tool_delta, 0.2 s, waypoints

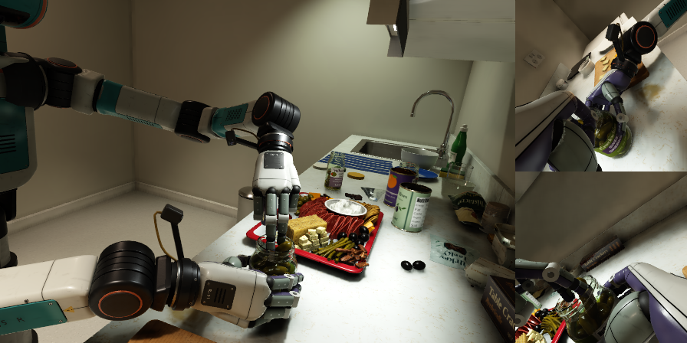R 52 291 438, 55 26 79, 82 0 -57, 70, tips 15 2 123, 21 87 122, 4 87 123, -13 87 119, -28 81 107. L 34 250 497, 7 99 -10, 5 10 99, 69, tips 15 10 122, 19 -31 74, 4 -117 120, -12 -89 120, -17 -29 64. Camera 1258, 3 28 96, 100 -9 0

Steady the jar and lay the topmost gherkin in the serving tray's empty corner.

R500500500500500500485t500505500i500493501m500497500r500498500l500500500 L502499505500500499500t500500500i500500500m500500500r500500500
